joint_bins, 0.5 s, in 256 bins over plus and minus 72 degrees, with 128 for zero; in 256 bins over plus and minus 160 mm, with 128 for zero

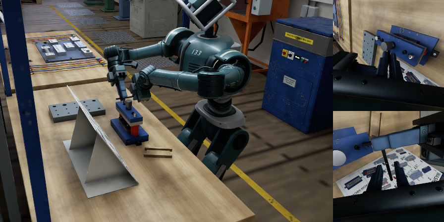R joints 68 35 -59 108 -85 71 -115, 430 0 221, 0 70 -71, -3 71 70, 26. L joints 106 43 -107 121 -65 37 -115, 376 1 213, 0 -71 -71, 0 71 -71, 5. Torso joints 379. Base. Camera 859 1292 809, -40 -81 -43, -90 43 4

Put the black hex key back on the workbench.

128 128 128 128 128 128 127 0 128 128 128 128 128 128 128 0 128 128 128 128
